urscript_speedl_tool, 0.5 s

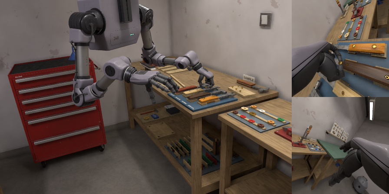R 43 330 855, 53 83 -19, 73 -56 -40, 96, tips 15 -12 123, 26 105 124, 5 106 125, -16 106 122, -40 102 103. L 344 537 1440, 0 100 0, -93 0 37, 2, tips 15 -34 108, 22 -56 109, 5 -45 63, -12 -43 56, -28 -40 51. Base. Camera 606, -3 36 93, 100 8 0

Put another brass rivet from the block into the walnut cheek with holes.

speedl(in_tool([0.000, 0.000, 0.000, 0.00, 0.00, 0.00]), a=5) # right
rq_move(0) # right
set_thumb([0.000, 0.000, 0.000]) # right
set_index([0.000, 0.000, 0.000]) # right
set_middle([0.000, 0.000, 0.000]) # right
set_ring([0.000, 0.000, 0.000]) # right
set_little([0.000, 0.000, 0.000]) # right
speedl(in_tool([0.015, -0.005, 0.026, 0.00, 0.00, 0.00]), a=5) # left
rq_move(255) # left
set_thumb([0.000, 0.000, 0.000]) # left
set_index([0.000, 0.000, 0.000]) # left
set_middle([0.000, 0.000, 0.000]) # left
set_ring([0.000, 0.000, 0.000]) # left
set_little([0.000, 0.000, 0.000]) # left
set_base([0.000, 0.000, 0.000])
